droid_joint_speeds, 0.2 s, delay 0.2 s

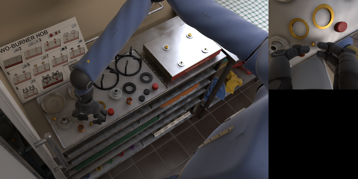R joints 98 -1 -121 98 -59 4 -33, 646 171 50, -1 0 -100, -76 -65 1, 20, tips 0 -22 158, 15 20 160, -15 20 160. Torso joints 835. Base. Camera 143 457 1229, 34 -40 -85, -71 -70 4

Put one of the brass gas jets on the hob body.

[0.00, 0.00, 0.00, 0.00, 0.01, 0.00, -0.03, 0.87, 0.000, 0.000, 0.000, 0.000, 0.000, 0.000, 0.000, 0.000, 0.000, 0.000, 0.000, 0.000, 0.00]
